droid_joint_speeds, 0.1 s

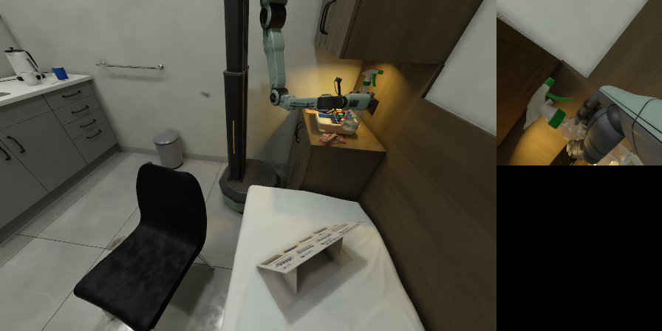R joints 49 14 93 85 -77 19, 603 -209 1095, 44 90 -1, 90 -44 -2, 31, tips 19 25 149, 28 75 150, 5 76 150, -16 81 145. Torso joints 683. Base. Camera 164 -1278 1375, -11 78 -62, 99 17 3

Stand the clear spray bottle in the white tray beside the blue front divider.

[0.07, -0.33, 0.59, 0.06, -0.28, 0.26, 0.86, 0.000, 0.000, 0.000, 0.000, 0.000, 0.000, 0.000, 0.000, 0.000, 0.000, 0.000, 0.000, 0.000, 0.000, 0.000, 0.00]
